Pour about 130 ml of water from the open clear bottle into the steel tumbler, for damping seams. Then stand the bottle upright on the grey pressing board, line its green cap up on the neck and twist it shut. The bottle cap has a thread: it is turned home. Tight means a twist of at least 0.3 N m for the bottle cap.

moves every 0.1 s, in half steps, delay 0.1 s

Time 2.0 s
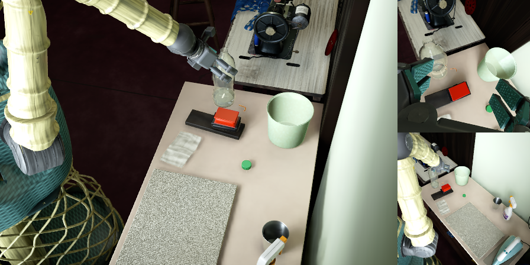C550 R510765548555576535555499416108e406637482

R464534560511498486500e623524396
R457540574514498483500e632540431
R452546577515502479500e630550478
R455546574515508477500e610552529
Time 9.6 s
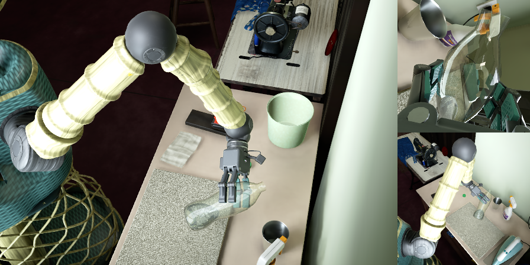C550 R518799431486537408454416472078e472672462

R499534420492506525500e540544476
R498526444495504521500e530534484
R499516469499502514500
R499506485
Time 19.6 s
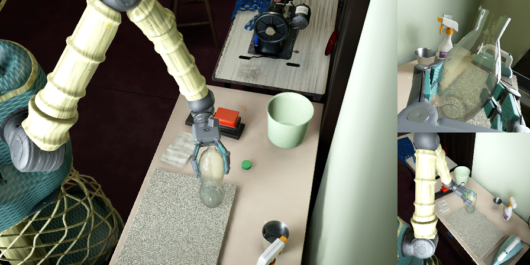C550 R502790459512535407401494485078e449660500

R514488462500498535500
R514494462500498535500
R512496464500498537500e521502451
R511498461500498537500
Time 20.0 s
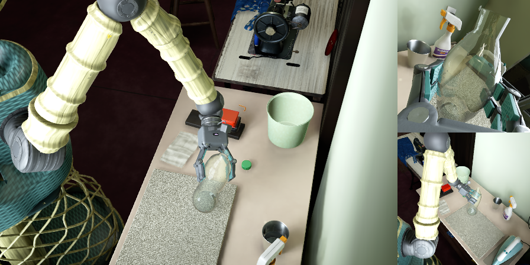C550 R505788451503538407407468484078e453659487

R513502462500498535500
R512506464502498535500
R512508464502498537500
R512510464500496537500
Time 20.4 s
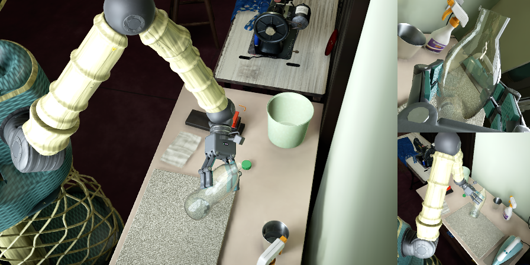C550 R508789443494539408420443482078e459661476

R513512462500496535500
R514514464500498535500
R513518462500498537500
R513520462500498537500
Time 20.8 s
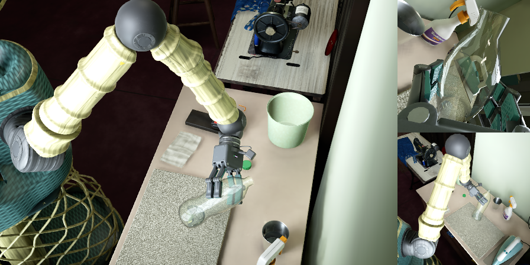C550 R511793434485536408439424480078e466666468

R512522464500498535500
R512524464502496535500
R512524464502496537500
R513524462500498537500
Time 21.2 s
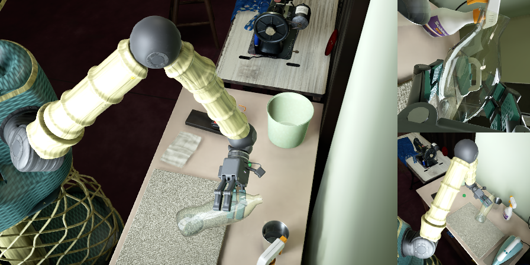C550 R514798426478532408462410478078e473674461

R512522464500498537500
R511520468500498535500
R510514475500498535500e526532493
R508508483500498537500
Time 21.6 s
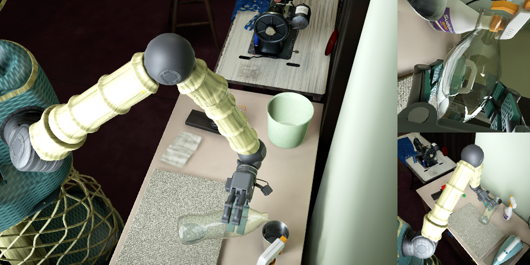C550 R517803419471525408489403478078e480681458

R506502491500498537500
R505500495500500535500
R502498498498500526500
R502496500498500516500
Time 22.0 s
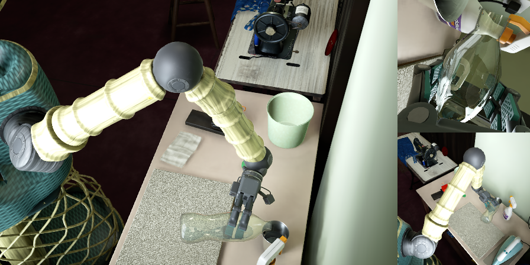C550 R518803417466516407513403478078e484687457

R500496502500500508500
hold
hold
hold
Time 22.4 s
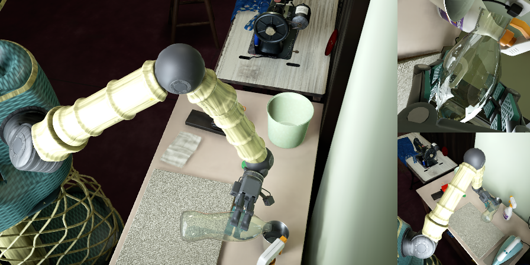C550 R518803417466515407517404478078e484687457

hold
hold
hold
hold
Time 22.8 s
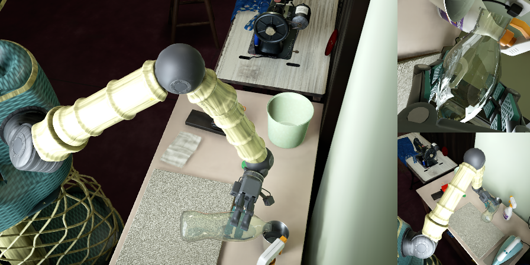C550 R518803417466515407517404478078e484687457

hold
hold
hold
hold
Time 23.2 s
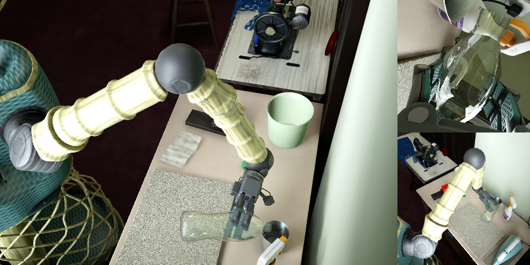C550 R518803417466515407517404478078e484687457

hold
hold
hold
hold
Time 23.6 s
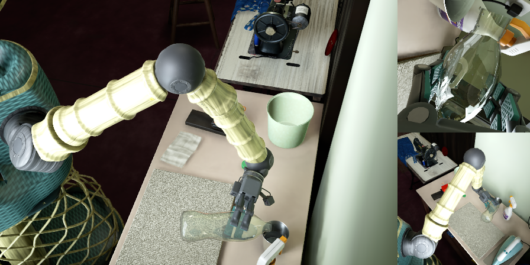C550 R518803417466515407517404478078e484687457

hold
hold
hold
hold
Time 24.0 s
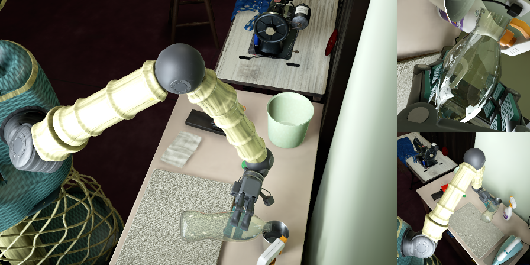C550 R518803417466515407517404478078e484687457

hold
hold
hold
hold
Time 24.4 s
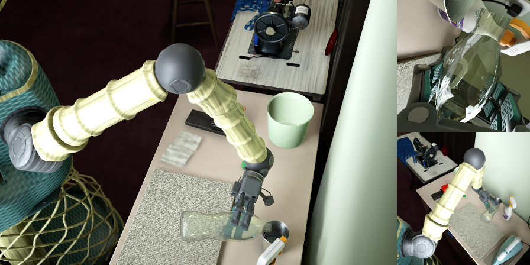C550 R518803417466515407517404478078e484687457

hold
hold
hold
hold
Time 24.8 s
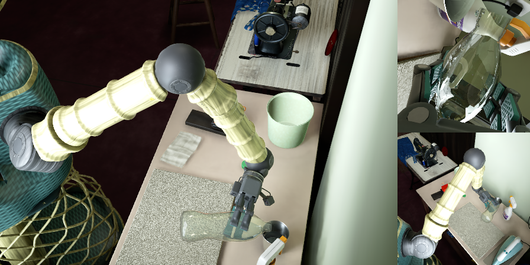C550 R518803417466515407517404478078e484687457

hold
hold
hold
hold
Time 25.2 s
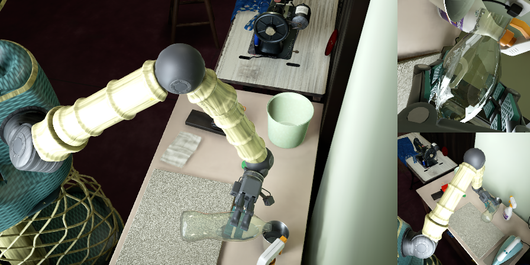C550 R518803417466515407517404478078e484687457

hold
hold
hold
hold
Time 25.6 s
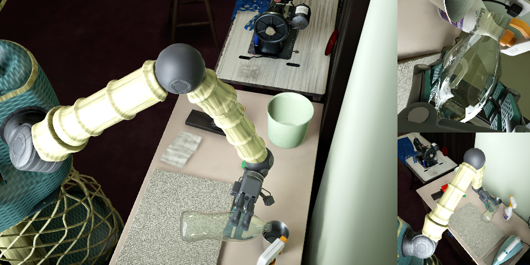C550 R518803417466515407517404478078e484687457

hold
hold
hold
hold
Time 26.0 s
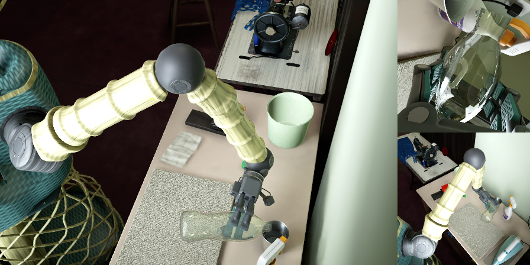C550 R518803417466515407517404478078e484687457

hold
hold
hold
hold
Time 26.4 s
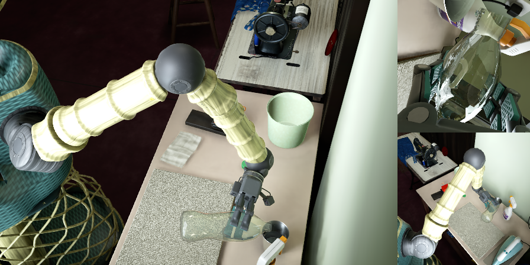C550 R518803417466515407517404478078e484687457

hold
hold
hold
hold
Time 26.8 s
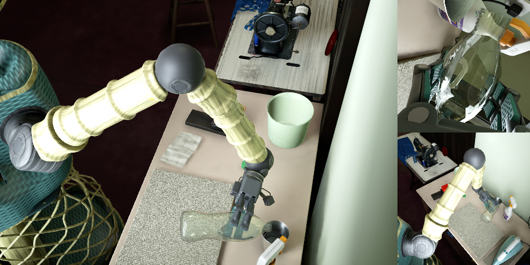C550 R518803417466515407517404478078e484687457

hold
hold
hold
hold
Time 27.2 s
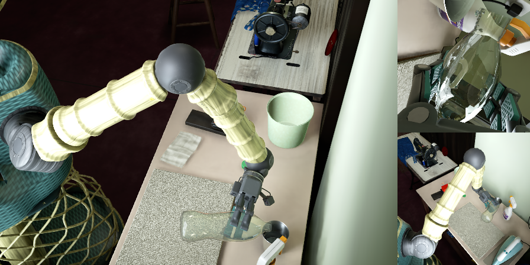C550 R518803417466515407517404478078e484687457

hold
hold
hold
hold
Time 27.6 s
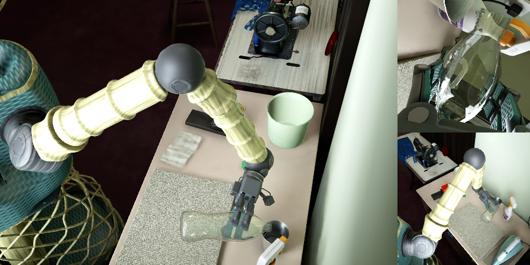C550 R518803417466515407517404478078e484687457

hold
hold
hold
hold
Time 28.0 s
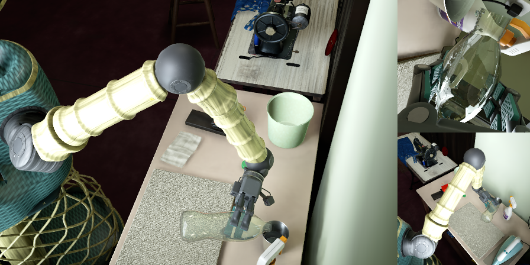C550 R518803417466515407517404478078e484687457

hold
hold
R500494500499500506500
R502490500499500512500
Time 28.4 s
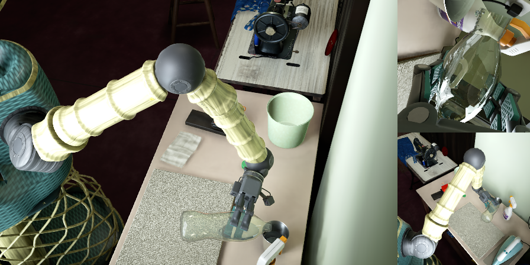C550 R518803417465515407518404478078e484687457

R504488501498500516500
R504486501498500518500
R504488501498500516500
R504490501499500512500
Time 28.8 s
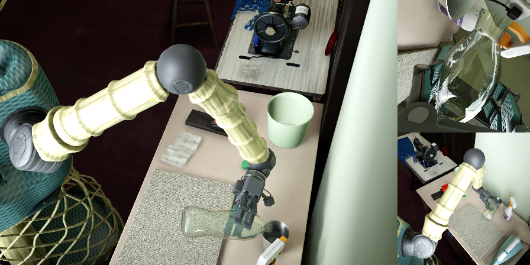C550 R519800417464510407530407479078e485688458

R502490500500500510500e500500518
R502492500500500508500e499498531
R502494502e499498534
Re499498531
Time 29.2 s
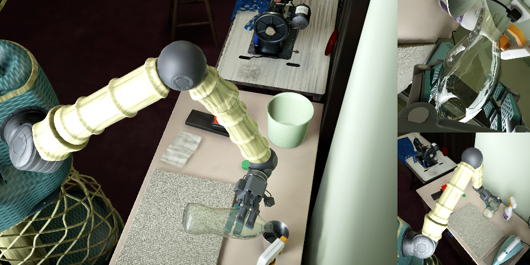C550 R520799417463507407535409479078e485688463

R500500500501498496500
R496502501501500488500
R492508500501500478500
R492512500501500469500
